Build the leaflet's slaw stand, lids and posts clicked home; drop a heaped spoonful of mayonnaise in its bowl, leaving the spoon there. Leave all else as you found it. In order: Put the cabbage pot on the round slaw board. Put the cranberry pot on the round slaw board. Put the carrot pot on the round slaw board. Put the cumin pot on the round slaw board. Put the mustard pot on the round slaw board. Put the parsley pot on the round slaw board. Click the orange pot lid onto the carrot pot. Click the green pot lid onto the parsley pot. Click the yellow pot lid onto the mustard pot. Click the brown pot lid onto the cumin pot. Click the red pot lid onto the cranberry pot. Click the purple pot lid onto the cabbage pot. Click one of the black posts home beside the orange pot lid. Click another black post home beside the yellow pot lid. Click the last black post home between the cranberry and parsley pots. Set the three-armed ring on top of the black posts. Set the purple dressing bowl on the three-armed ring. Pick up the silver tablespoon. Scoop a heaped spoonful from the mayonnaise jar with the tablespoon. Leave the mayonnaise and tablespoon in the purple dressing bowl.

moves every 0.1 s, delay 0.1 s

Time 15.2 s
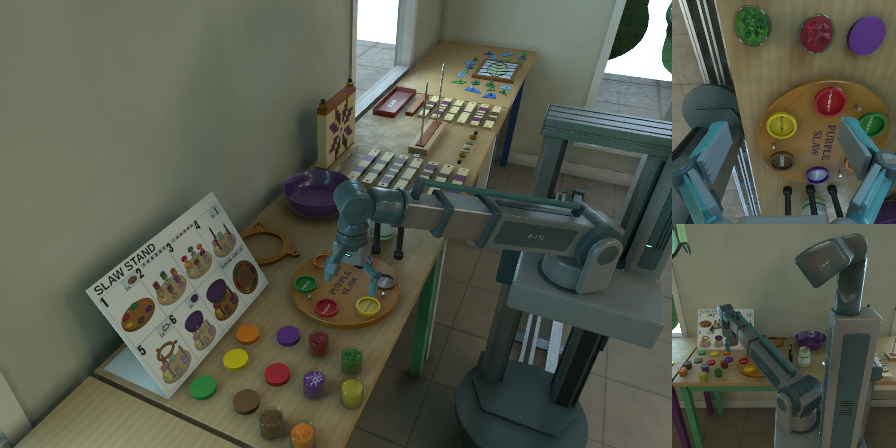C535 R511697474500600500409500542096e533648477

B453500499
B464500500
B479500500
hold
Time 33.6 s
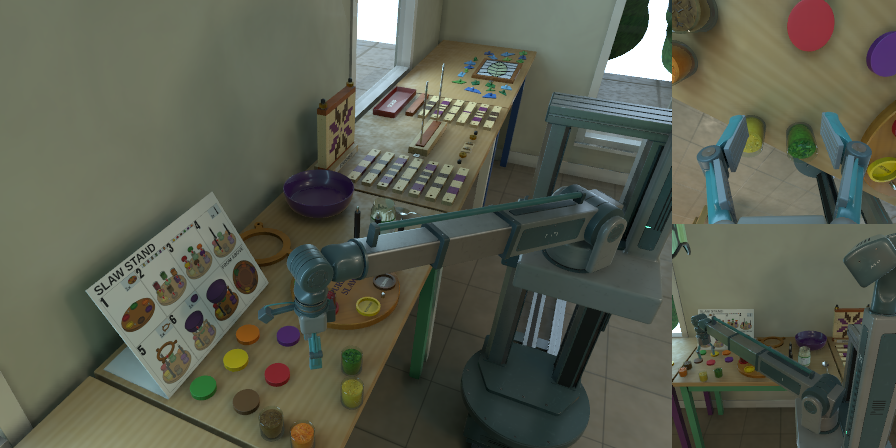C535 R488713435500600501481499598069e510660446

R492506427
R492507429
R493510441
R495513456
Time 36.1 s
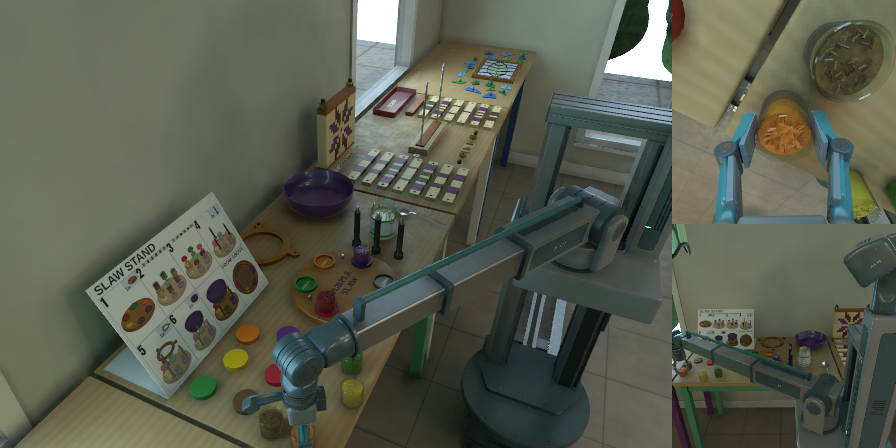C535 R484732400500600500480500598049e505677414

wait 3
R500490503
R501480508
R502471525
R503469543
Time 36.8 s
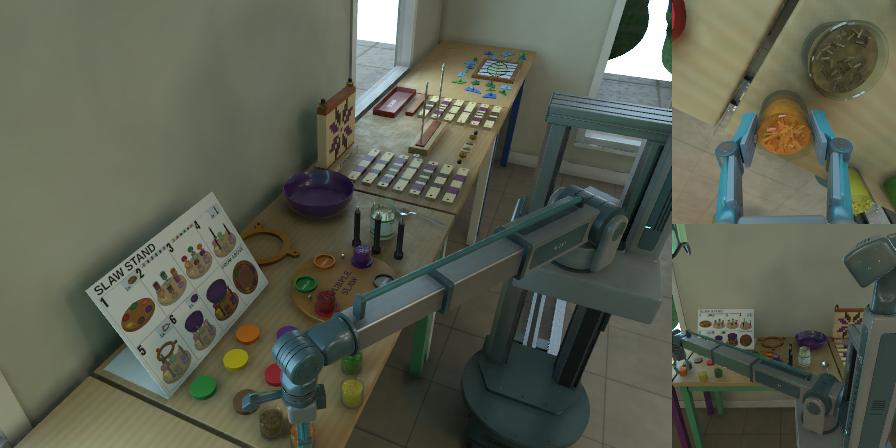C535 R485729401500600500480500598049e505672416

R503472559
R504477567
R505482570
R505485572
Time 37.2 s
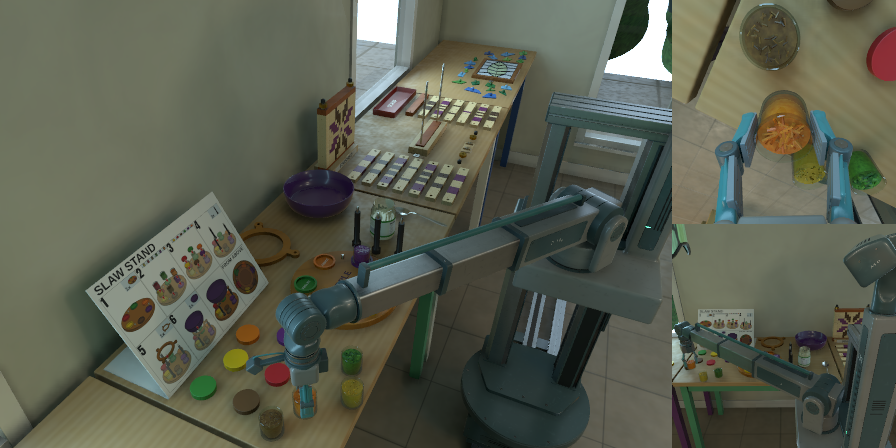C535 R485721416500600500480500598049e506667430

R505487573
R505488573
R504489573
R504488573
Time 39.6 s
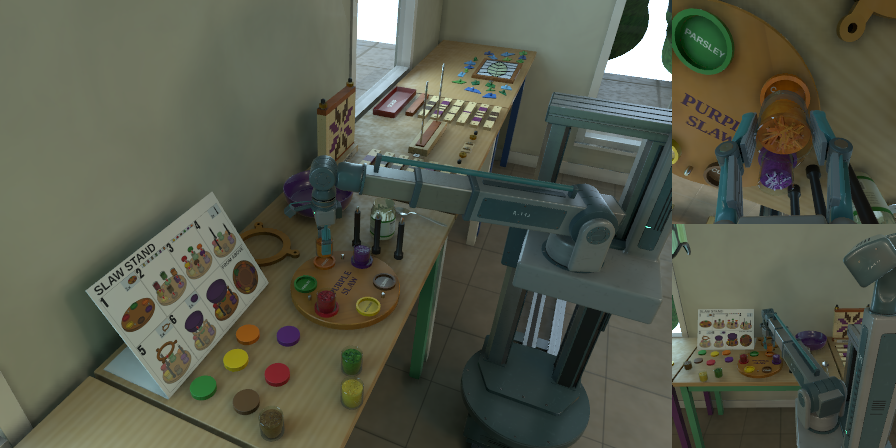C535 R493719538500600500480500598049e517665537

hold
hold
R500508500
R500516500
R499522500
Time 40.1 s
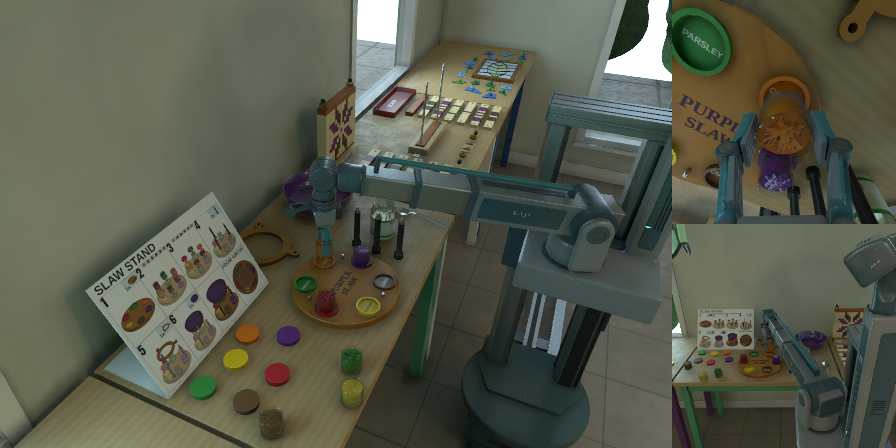C535 R493720538500600500480500598049e517667537

R499522500
R500516500
hold
hold
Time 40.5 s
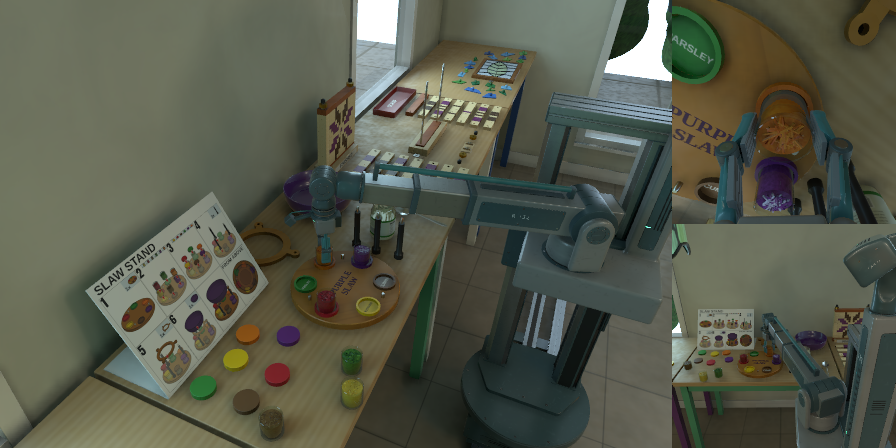C535 R492727538500600500480500598049e517672537

hold
R500501500500500500517
hold
hold
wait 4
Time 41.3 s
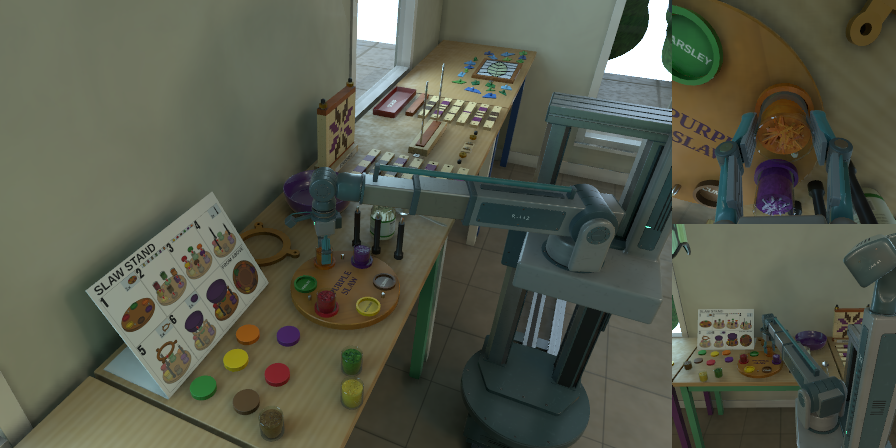C535 R493727538500600500480500598052e517673537

hold
hold
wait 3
R500489500
R500477499
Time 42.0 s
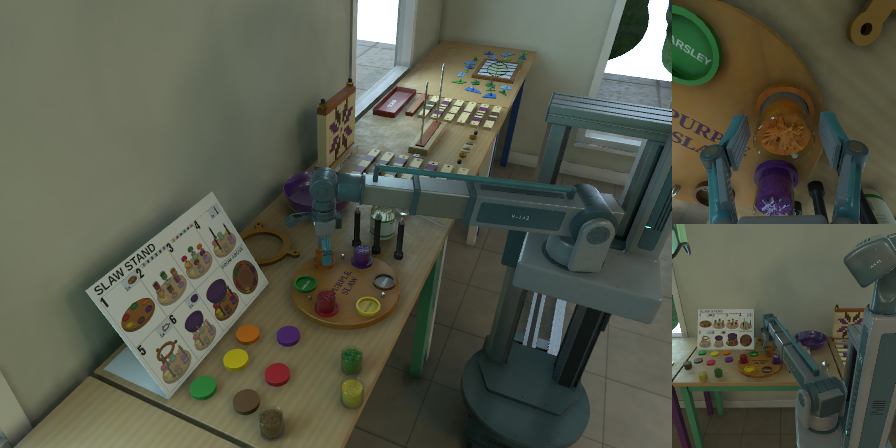C535 R493727538500600500480500598066e517673537

R498462490
R496454477
R492461458
R489473443
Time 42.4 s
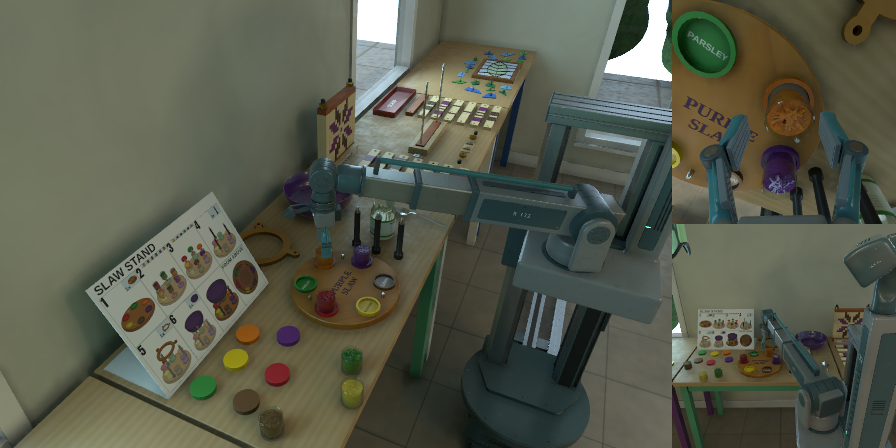C535 R492715535500600500480500598066e516661532

R487488432
R486497427
R486502426
R486504425
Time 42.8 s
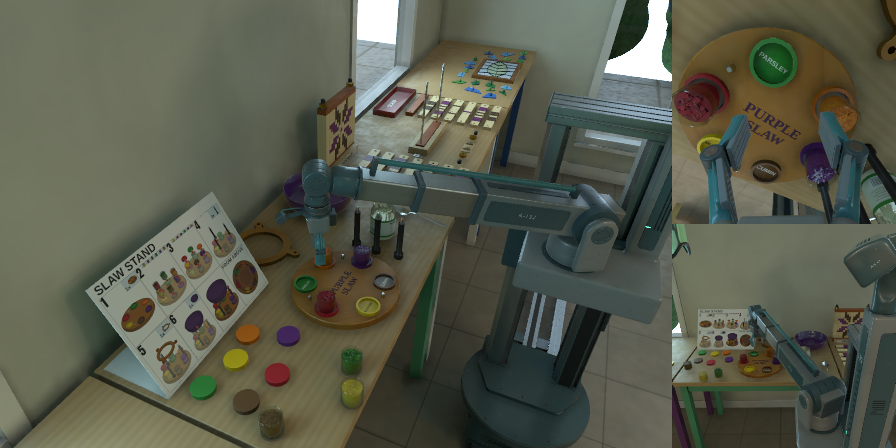C535 R488711513500600501480499598066e512659513

R486505425
R487505425
R486505426
R486505426499500500503
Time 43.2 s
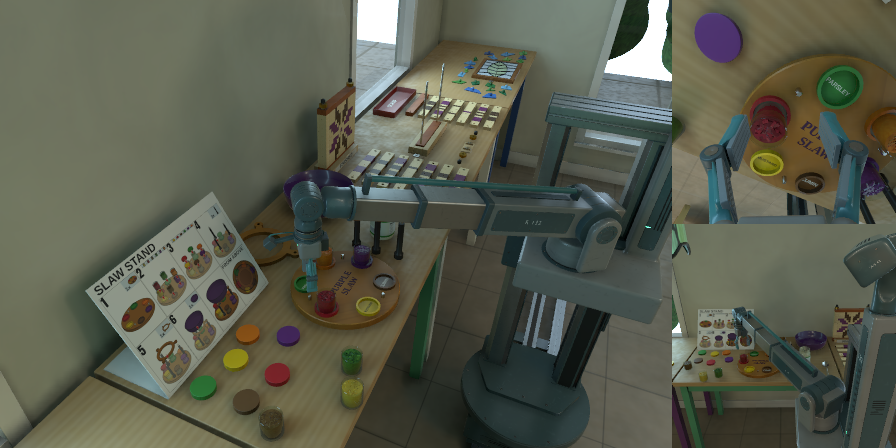C535 R483713489500600501481499598066e507660492

R486505426
R486505425
R486505425
R486505425
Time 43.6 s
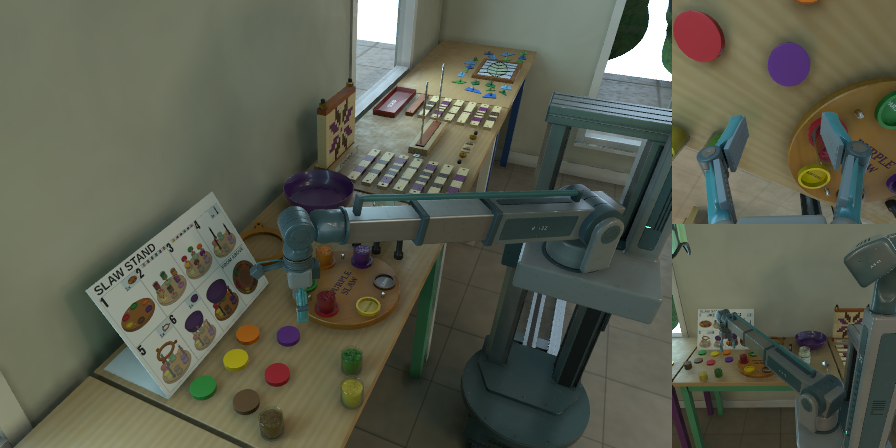C535 R479714466500600500481500598069e501661471

R486505426
R487505426
R487505426
R486505425
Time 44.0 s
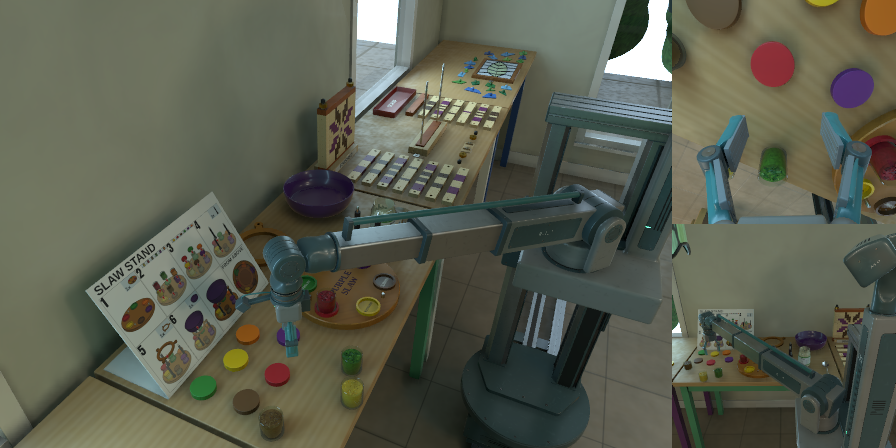C535 R474716442500600500481500598069e496662449

R486505426
R486505428
R488505437
R491504449
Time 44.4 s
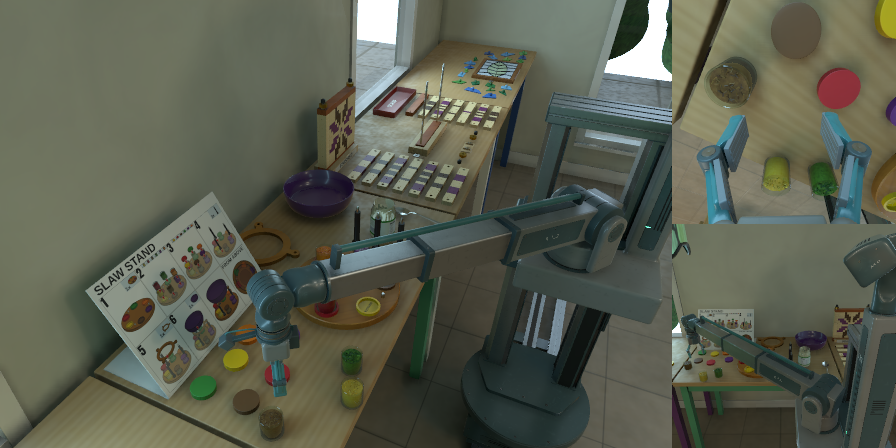C535 R470717418500600500481500598069e491663428

R494502468
hold
hold
hold
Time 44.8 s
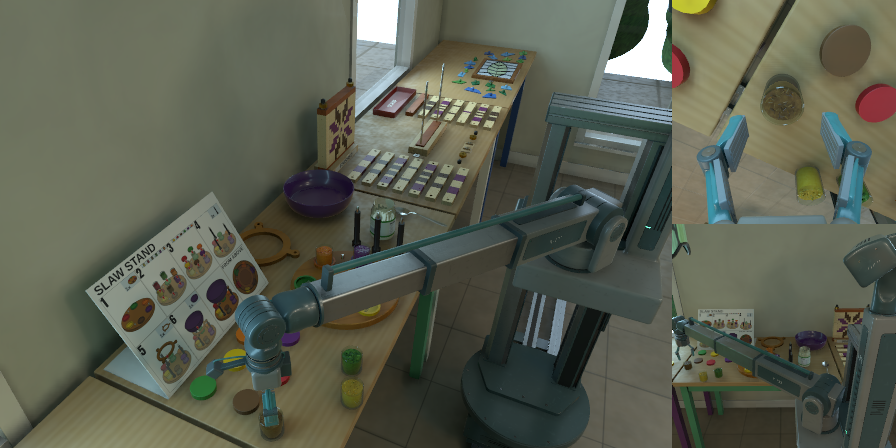C535 R468718408500600500481500598069e489664421

hold
R500513500
R500526500
R500539500
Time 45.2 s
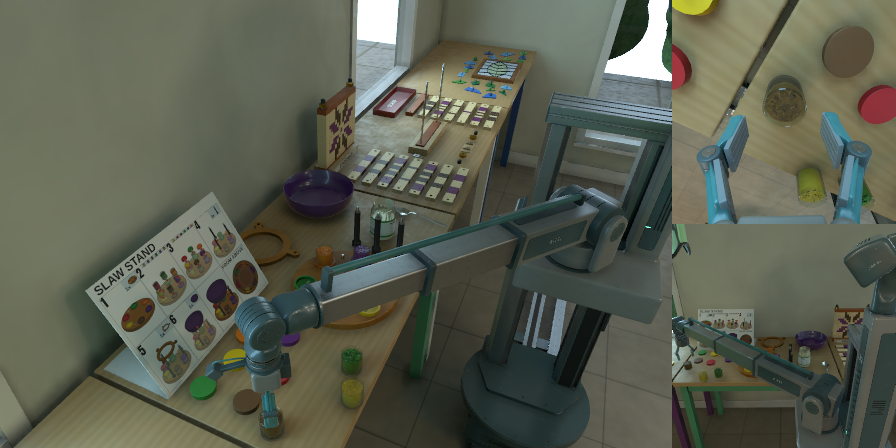C535 R468721408500600500481500598069e489667421

R500542500
R501531501
R500517500
hold
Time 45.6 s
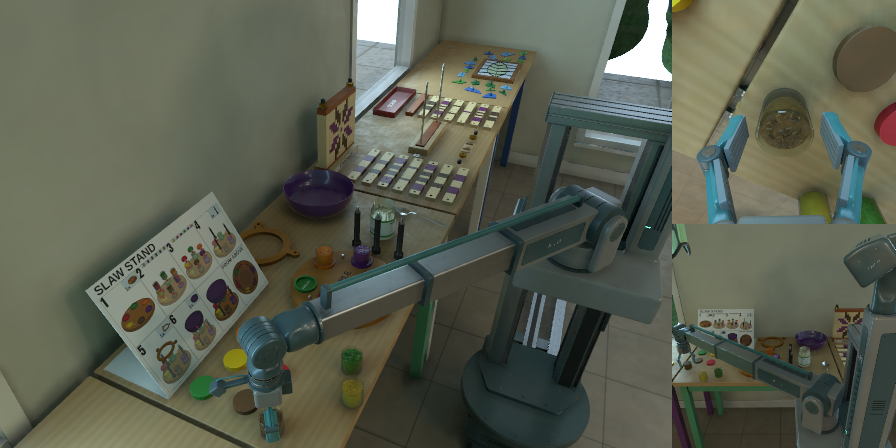C535 R468732408500600500481500598069e489676421

R500502500
hold
hold
R500500500500500500476
hold
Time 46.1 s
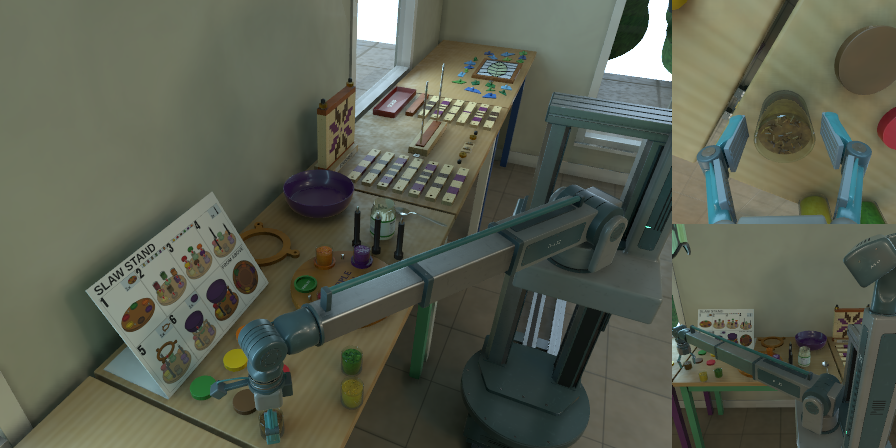C535 R468732408500600500481500598069e489677421

hold
hold
hold
hold
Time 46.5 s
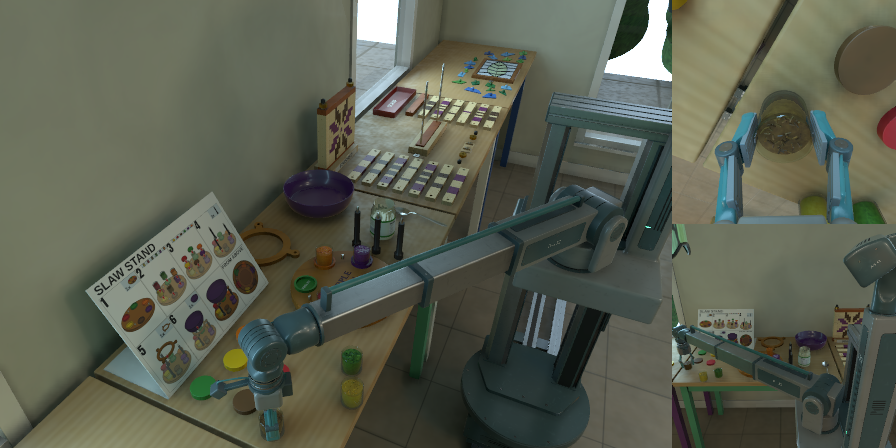C535 R468732408500600500481500598049e489677421

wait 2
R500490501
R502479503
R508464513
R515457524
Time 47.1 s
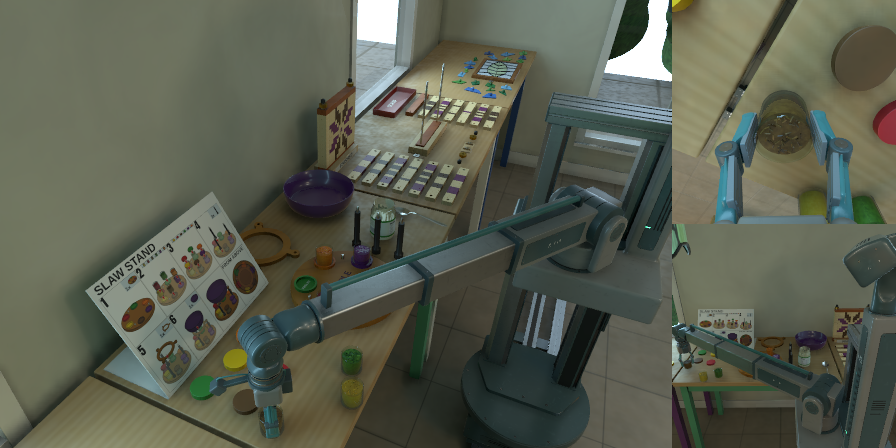C535 R468729408500600500481500598049e489675421

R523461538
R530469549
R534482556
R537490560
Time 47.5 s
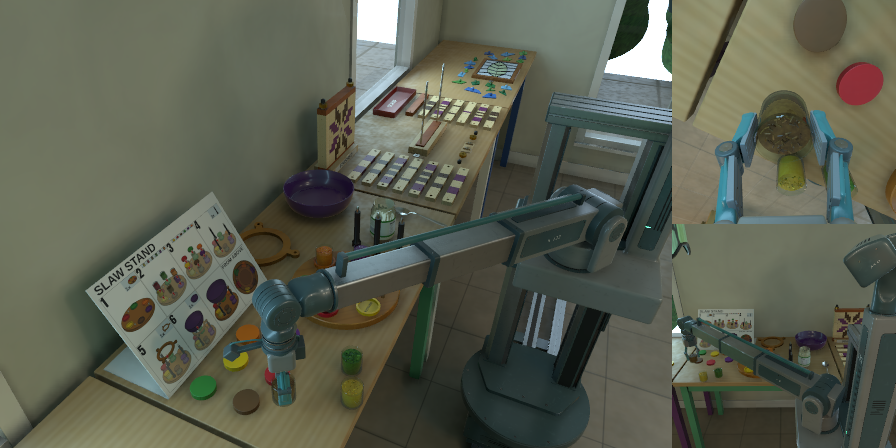C535 R477716422500600500481500598050e499663435

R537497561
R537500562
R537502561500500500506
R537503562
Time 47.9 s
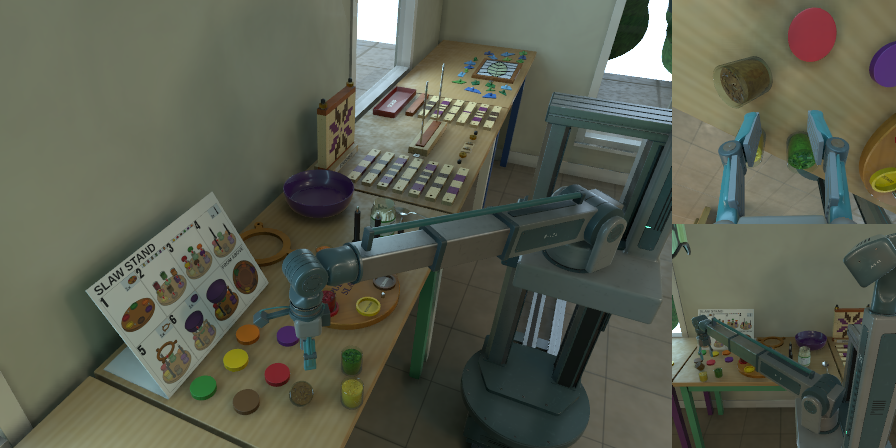C535 R489716442500600500481500598045e511662454

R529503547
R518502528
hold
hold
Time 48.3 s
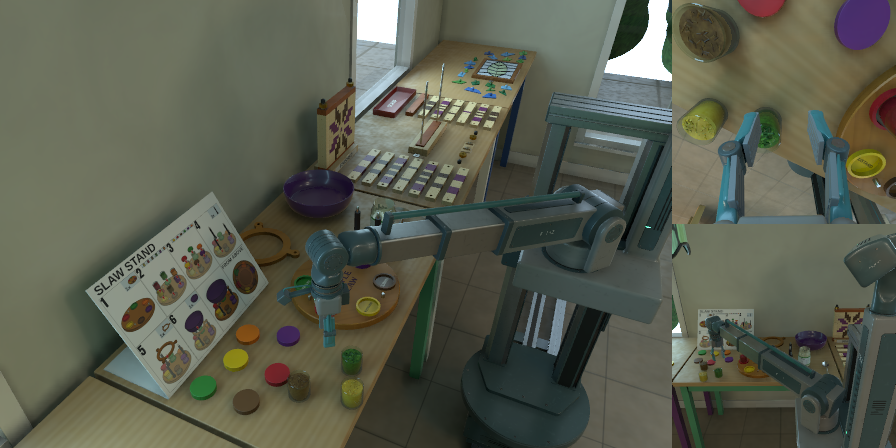C535 R496716454500600499481501598046e519663464

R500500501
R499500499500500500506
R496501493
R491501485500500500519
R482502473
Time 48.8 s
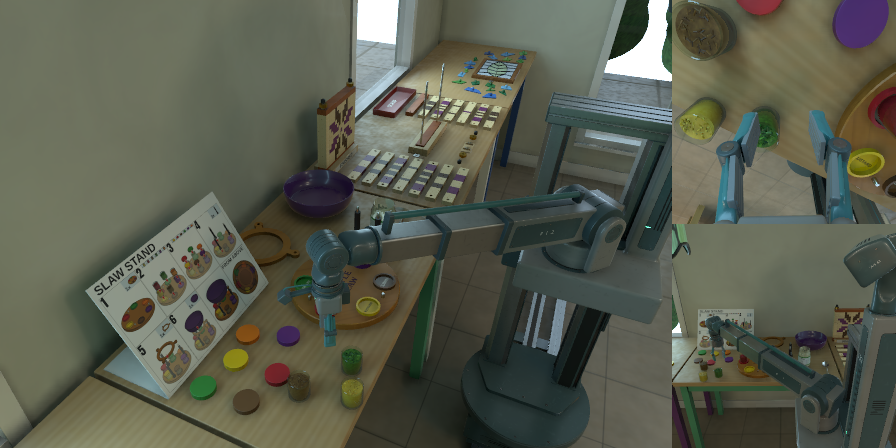C535 R496716454500600499481501598051e519663464

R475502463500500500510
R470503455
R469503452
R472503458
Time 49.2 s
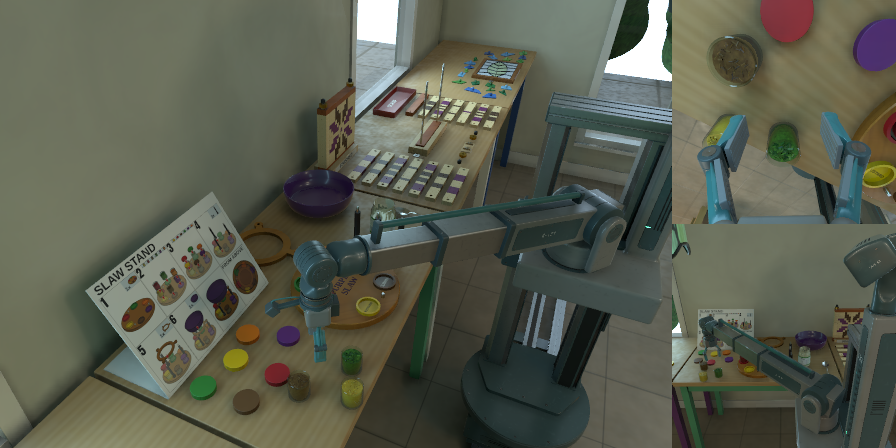C535 R489717444500600500481500598069e512664455

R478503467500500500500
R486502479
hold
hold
